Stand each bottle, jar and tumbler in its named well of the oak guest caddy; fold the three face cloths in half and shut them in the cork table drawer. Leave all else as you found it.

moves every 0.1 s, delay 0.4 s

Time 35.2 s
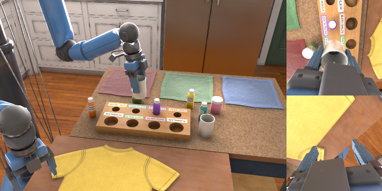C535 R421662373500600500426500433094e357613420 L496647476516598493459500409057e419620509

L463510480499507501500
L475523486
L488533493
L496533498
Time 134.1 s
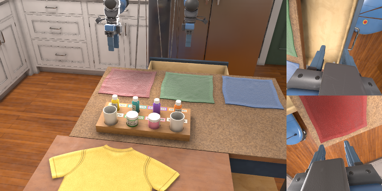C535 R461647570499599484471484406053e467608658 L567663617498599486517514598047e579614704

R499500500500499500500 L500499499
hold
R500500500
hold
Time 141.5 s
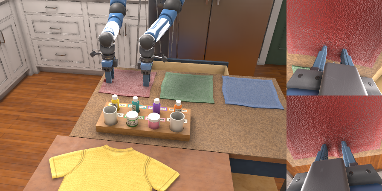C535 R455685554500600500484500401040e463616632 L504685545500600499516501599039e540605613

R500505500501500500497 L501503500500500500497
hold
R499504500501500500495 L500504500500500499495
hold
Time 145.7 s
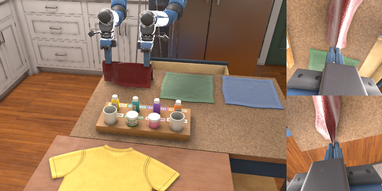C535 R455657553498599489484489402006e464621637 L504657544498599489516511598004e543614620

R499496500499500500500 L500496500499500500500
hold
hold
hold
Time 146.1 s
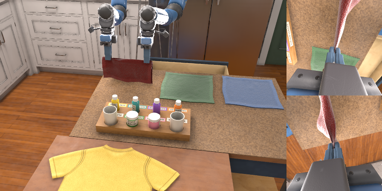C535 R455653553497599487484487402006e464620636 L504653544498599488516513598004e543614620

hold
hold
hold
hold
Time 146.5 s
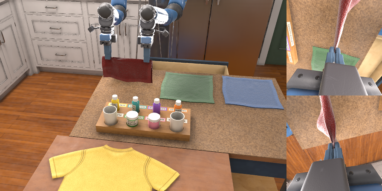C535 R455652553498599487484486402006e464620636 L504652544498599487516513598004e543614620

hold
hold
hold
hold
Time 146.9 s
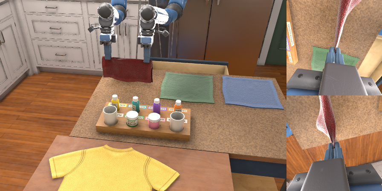C535 R455652553498599487484486402006e464620636 L504652544498599487516513598004e543614620

hold
hold
hold
hold
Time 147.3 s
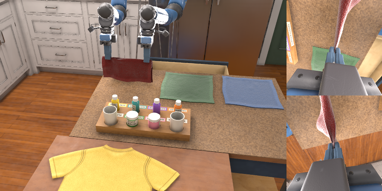C535 R455652553498599487484486402006e464620636 L504652544498599487516513598004e543614620

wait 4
R504499502 L504499502
R507498504499500500500 L508498504499500500500
R511497505498500501500 L511497505498500500500
R514496506497500501500 L514496505497500500500
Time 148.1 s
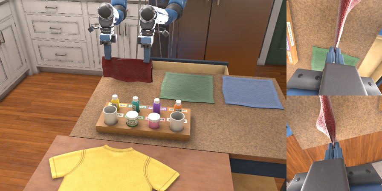C535 R455652553498599487484486402006e464620636 L504652544498599487516513598004e543614620

R516495507497500500500 L517496507496500501500
R519495508497500500500 L519495508496500501500
R522495509496499501500 L522495510496500500500
R525495511496499501500 L525495511496500500500
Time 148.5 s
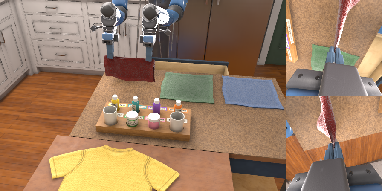C535 R459651555497599485484484403006e465622638 L508651546498599485516515598004e545617622

R529496512496500500500 L529496512496500501500
R531497513496500500500 L532497513497500500500
R533498513497500501500 L534498514497499500500
R535499514498500501500 L535499514
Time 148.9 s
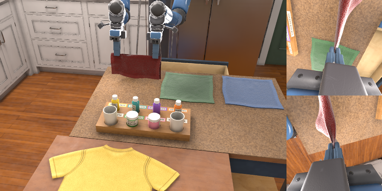C535 R468649558496598479485479403006e469625642 L516650550496598479516521596004e550623627

R535500514498500500500 L535501514498500500500
R535501514498500500500 L535501513498500500500
R535501514498500500500 L535501514498500500500
R535501514498500500500 L535501514498500500500
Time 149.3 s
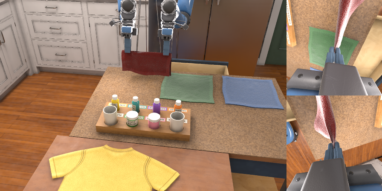C535 R482648564495597474485474405006e475629648 L531648556495597474515526595004e558630634

R535500514498500500500 L535500514498500500500
R534500514498500500500 L535500514498500500500
R534501514498500500500 L535501514498500500500
R535501514498500500500 L535501514498500500500
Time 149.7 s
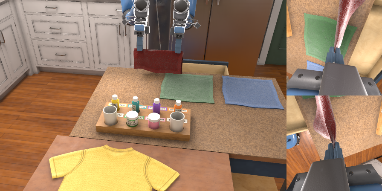C535 R497649570495596471485471406006e481632653 L546649562495596472515529594004e565636642

R535500514498500501500 L536501514497500500500
R535500514498499501500 L535501514
R535503514498499500500 L535503513498499499500
R533508513498500500500 L534507513
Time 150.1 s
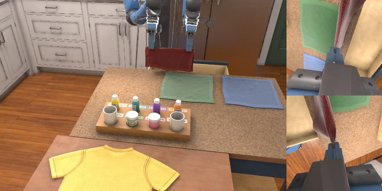C535 R513649576495595469484468406006e486633658 L562649568494595469515532594004e572639650

R529516511500500500500 L530516511501500500500
R525524509503500499500 L525524509503500499500
R518529506504500499500 L519530506504500499500
R512532503505500499500 L513532503504500499500
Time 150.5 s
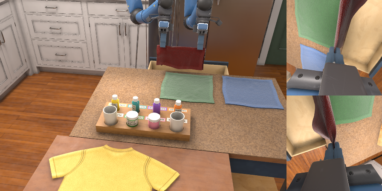C535 R528650582494594466485465407006e492633661 L577650574494594466515535593004e576641658

R506531501506500498500 L507531501505500498500
R502528500507500498500 L504528500506500498500
R500525500506500499500 L501524500506500499500
R500522499505500499500 L500521500505500499500
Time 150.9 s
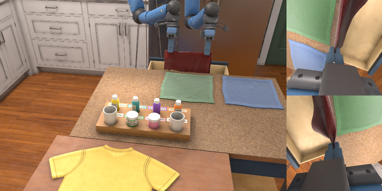C535 R538661586494595470485469406006e496633663 L587661577494595470515530594004e578643664

R499518499505500499500 L500517499504500499500
R499515500504500499500 L500514499504500499500
R499512500503500500500 L500511500503500499500
R499508500502500500500 L500508501502500500500
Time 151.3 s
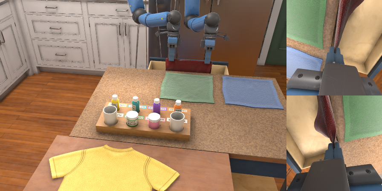C535 R540673586496598479484478404006e496632662 L589674577496598479516521596004e578643664

R499503500 L501504501
R500501500 L501501500
hold
hold
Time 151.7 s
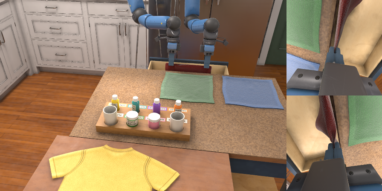C535 R540679586497599483484483403006e496632660 L589679577497599483516517597004e578642663

hold
hold
hold
hold
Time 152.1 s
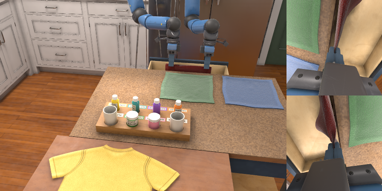C535 R540680586497599484484484403006e496632660 L589680577497599484516516597004e578642663

hold
hold
hold
hold
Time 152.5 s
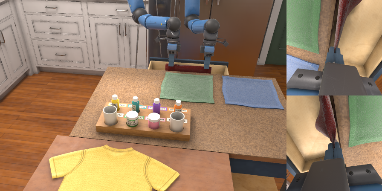C535 R540680586497599484484484403006e496632660 L589680577497599484516516597004e578642663

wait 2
R499502501 L500502501
R500506502501500500500 L500506502501500499500
R500509504 L501508505
R500509506 L502509507500499499500
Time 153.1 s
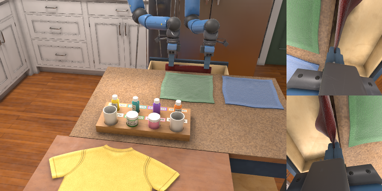C535 R540680586497599484484484403006e496632660 L589680577497599484516516597004e578642663

R501509510 L502509510
R502507513 L502507512
R502506514 L503505514
R502505514 L503505515
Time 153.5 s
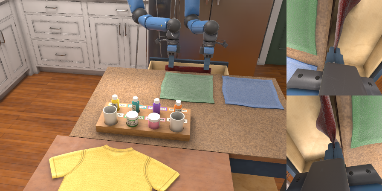C535 R540683587497599485484484402006e495632660 L589683579498599485516515598004e578643664

R502505515 L502505515
R501505515 L502505514
R501506514 L503506514
R502506514501500499500 L503506514501500499500
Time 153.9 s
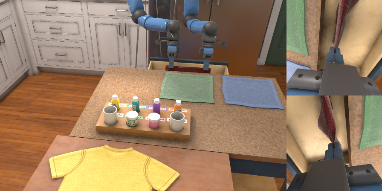C535 R541686592497599485484484403006e494634664 L590686584498599484515516598004e577643670

R502506514 L503506514
R502507514501500500500 L502507514501500500500
R502508513 L502508513501500500500
R502509513501500500500 L503508513
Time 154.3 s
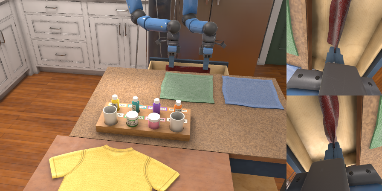C535 R542689598497599485484484403006e493636669 L591689590498599485516516598004e576644676

R502509512 L503509513501500499500
R501509512501500500500 L502509512
R501510512502500500500 L502510512502500500500
R501510512 L502510511
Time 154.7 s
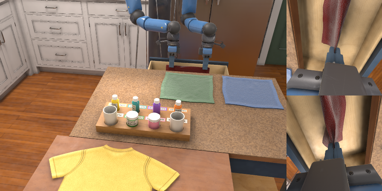C535 R543692604498599486484485402006e491638672 L592692596498599486516514598004e575644681

R502511511502500500500 L502511510502500499500
R502512510502500500500 L502512510
R501512509502500500500 L502513510502500500500
R501512509502500499500 L502513509
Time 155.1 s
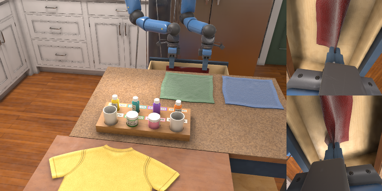C535 R544697610498599487484487402006e490639675 L593696601498599487516513598004e574643686

R501513508 L501513508501500499500
R500513507501500500500 L501512507501500499500
R500512506 L501511506
R501510505501500500500 L501510505501500500500
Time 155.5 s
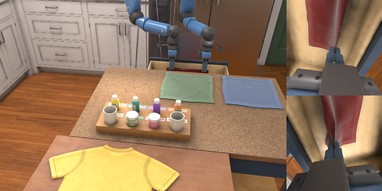C535 R544702614498599490484489402005e489639677 L594702606498599490516510598004e573643689

R500508504 L501508504
R500505503 L501506503
R500503502 L501503501
hold
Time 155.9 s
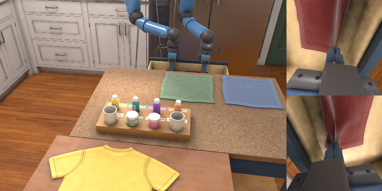C535 R545707617499600491484491402005e489640678 L594707609499600491516509598004e572643691

hold
hold
R500497500501500500500 L500497501
R500493501 L500494501501500499500
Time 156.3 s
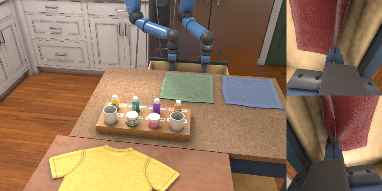C535 R545710618499600491484491402005e489640678 L594710610499600491516509598004e572643691

R500491502 L501492502
R500489502501501500500 L501489502501500500500
R500487503502501500500 L501487503501500500500
R500485503502500500500 L501485503502500500500
R500483503 L501483503
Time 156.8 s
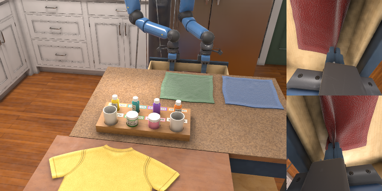C535 R545708618499600492484492402005e489640678 L594708610499600492516508598004e572643691

R500482503502500500500 L501482503502500500500
R500481503 L500482503
R500481502 L500481502
R500482502501500501500 L501481502501500499500
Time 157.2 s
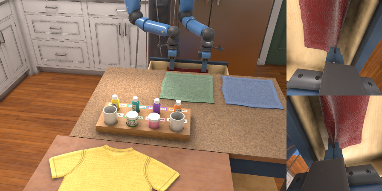C535 R545703619499600493484493402005e488640679 L594703611499600493516507599004e572643692

R500482501 L501482502
R500481501501500500500 L500482501501500500500
R500481501 L500482501
R500483501501500500500 L501483501501500500500
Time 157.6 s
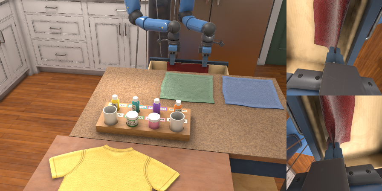C535 R545694620499600495484495401005e488640679 L594695612499600495516506599004e572643691

R500485501 L501484501
R500487501501500500500 L500487500
R500489501 L500489500501500499500
R500491500 L500492501
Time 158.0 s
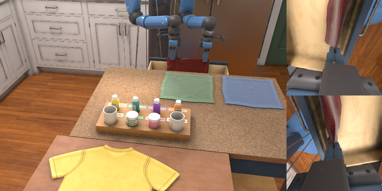C535 R545687621499600496484496401005e489640678 L595688613499600495516505599004e572643691

R500494500 L500494500
R500497500
hold
hold
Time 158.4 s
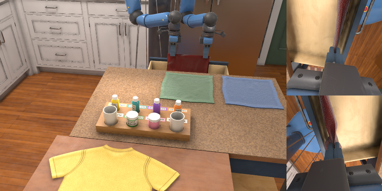C535 R545681621499600497484496401005e490639677 L595681613500600497516503599004e573643689

hold
hold
hold
hold
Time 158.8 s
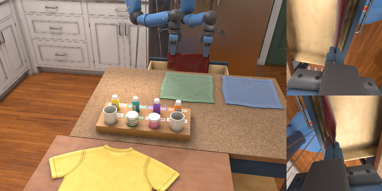C535 R546679621499600497484497401005e490639677 L595679613500600497516503599004e573643688

hold
hold
hold
hold
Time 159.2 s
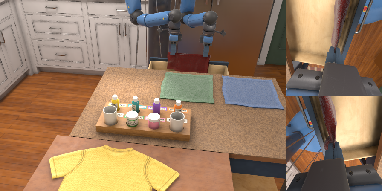C535 R546679621499600497484497401005e490639677 L595679613500600497516503599004e573643688

hold
hold
hold
hold
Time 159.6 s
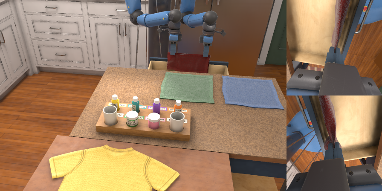C535 R546679621499600497484497401005e490639677 L595679613500600497516503599004e573643688

hold
hold
hold
hold
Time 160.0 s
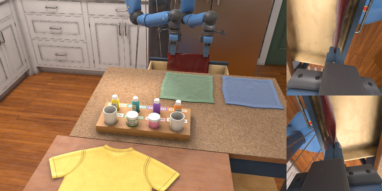C535 R546679621499600497484497401005e490639677 L595679613500600497516503599004e573643688

hold
hold
hold
hold
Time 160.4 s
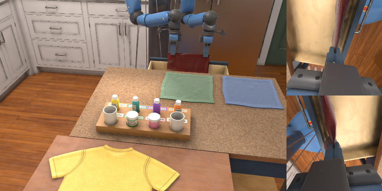C535 R546679621499600497484497401005e490639677 L595679613500600497516503599004e573643688

R500502501 L501502500
R499506500 L501505500
R499509499 L500509499
R499511499 L500511498500501501500
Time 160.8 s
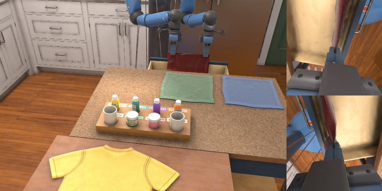C535 R546679621499600497484497401005e490639677 L595679613500600497516503599004e573643688

R499512498 L500512497
R499513495 L499512495
R498513493 L499512493
R498511491 L499511491
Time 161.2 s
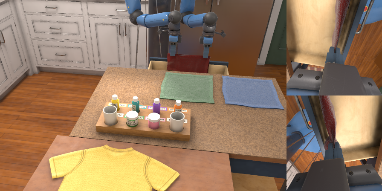C535 R546681621499600497484497401005e490639677 L595682613500600497516503599004e573643689

R498510490 L499510489
R498509489 L498509489
R498508488501500500500 L498508488
R498507487 L498507488501500499500
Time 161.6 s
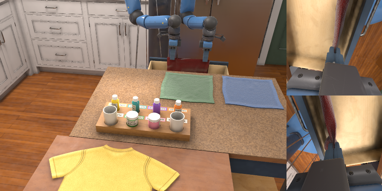C535 R545687619499600497484497401005e490639677 L594687611499600497517503599004e573643688

R497506487501501500500 L498507487
R497506487 L498506487501500500500
R497506487501500500500 L498506487
R497506487 L498506487
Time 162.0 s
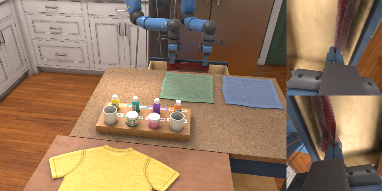C535 R544691615499600497484497401005e491638674 L593691606499600497517503599004e574644684

R498506487 L498506487
R498506487501500500500 L498506487501500499500
R498506488 L498506487
R498506488 L498506487501500500500
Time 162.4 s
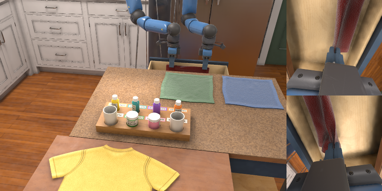C535 R543694608499600499483499401005e492637670 L592694600499600498517502599004e576644679

R497507487501500499500 L498506487
R497506487 L498506488
R498507488 L498507488
R498507488 L498507488
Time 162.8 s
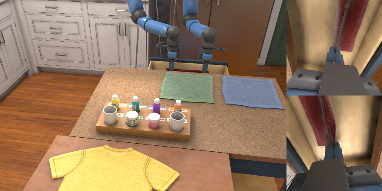C535 R542697602499600500484500401005e494635666 L591697594500600499517501599004e577644673

R497507488 L499507487
R498507488 L499507488
R498506489 L498506490
R498505491 L498506491
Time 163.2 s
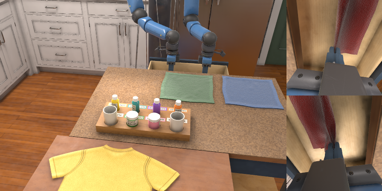C535 R541701597500600501484501401005e495632661 L590700589499600500517500599004e578643668

R498504494 L499504493
R499503495 L500503495
hold
hold
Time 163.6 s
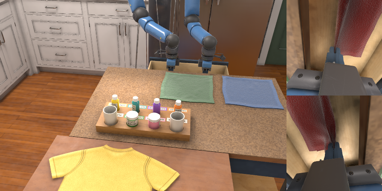C535 R541704591500600501484501401005e497629656 L590704583499600500517500599004e578642663

L500499500
L500499500501500500500
hold
hold
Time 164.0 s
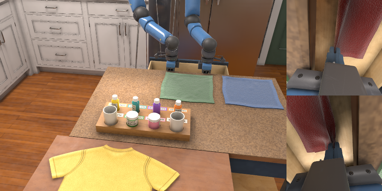C535 R540705589500600501484501401005e498628654 L589705581499600500517500599004e578642660

R499500500500500500517 L500500500500500499518
hold
L500500500500500500500
R500500500
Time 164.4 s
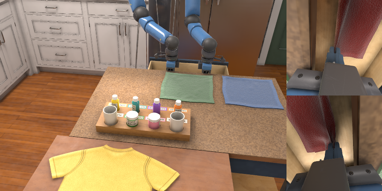C535 R540705589500600500484501401005e498628654 L589705581499600500517500599004e578642660

hold
hold
hold
L500499501
